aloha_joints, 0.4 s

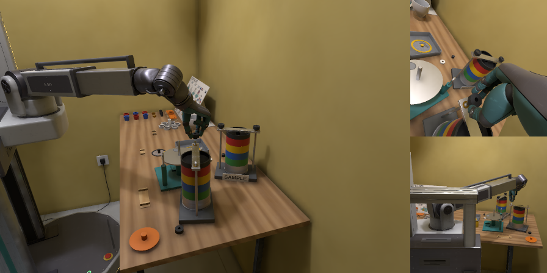R joints 56 96 224 35 -83 -70, 546 -536 1042, -1 1 -100, 97 24 0, 20, tips 15 29 122, 24 64 123, 6 64 122, -8 29 65, -17 31 56. Torso joints 672. Base. Camera 204 -1240 1376, 43 80 -40, 88 -48 0
[0.974, 1.671, 0.224, 0.606, -1.456, -1.217, 0.21, 0.015, 0.029, 0.122, 0.024, 0.064, 0.123, 0.006, 0.064, 0.122, -0.008, 0.029, 0.065, -0.017, 0.031, 0.056, 0.672, 0.000, 0.000, 0.000]

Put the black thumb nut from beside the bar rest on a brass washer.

[0.977, 1.655, 0.224, 0.619, -1.443, -1.207, 0.06, 0.018, 0.048, 0.115, 0.022, 0.053, 0.120, 0.006, 0.058, 0.120, -0.008, 0.029, 0.063, -0.016, 0.031, 0.057, 0.672, 0.000, 0.000, 0.000]
